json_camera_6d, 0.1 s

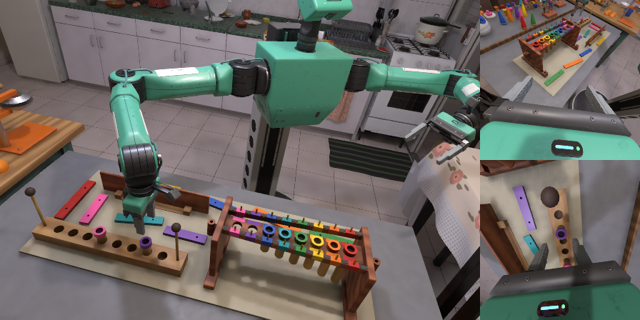R -252 165 795, -11 79 61, -21 58 -79, 50. L 553 -35 893, -81 58 7, -36 -59 72, 110. Base. Camera 811, 10 -79 -60
{"right": {"position": [-0.252, 0.165, 0.795], "rotation": [0.971, 0.217, -0.101, -0.212, 0.579, -0.787], "gripper": 0.050}, "left": {"position": [0.553, -0.035, 0.893], "rotation": [-0.464, -0.558, -0.688, -0.358, -0.592, 0.722], "gripper": 0.110}, "base": [0.000, 0.000, 0.000]}

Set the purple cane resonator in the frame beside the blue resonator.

{"right": {"position": [-0.266, 0.198, 0.821], "rotation": [0.972, 0.208, -0.109, -0.212, 0.573, -0.791], "gripper": 0.050}, "left": {"position": [0.553, -0.035, 0.893], "rotation": [-0.464, -0.558, -0.688, -0.358, -0.592, 0.722], "gripper": 0.110}, "base": [0.000, 0.000, 0.000]}
